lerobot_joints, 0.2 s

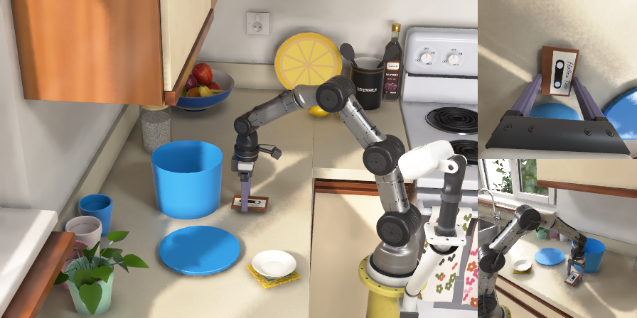R joints 28 19 20 87 0 54 -27, 399 -210 21, 1 0 -100, 2 100 0, 63. Camera 244 1577 1101, 9 -88 -47, -99 -10 1
{"j1.pos": 27.9, "j2.pos": 18.7, "j3.pos": 20.3, "j4.pos": 86.7, "j5.pos": 0.3, "j6.pos": 54.1, "j7.pos": -27.2, "grip.pos": 79}

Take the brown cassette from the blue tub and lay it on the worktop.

{"j1.pos": 27.9, "j2.pos": 19.0, "j3.pos": 20.9, "j4.pos": 86.9, "j5.pos": 0.3, "j6.pos": 53.0, "j7.pos": -27.2, "grip.pos": 63}
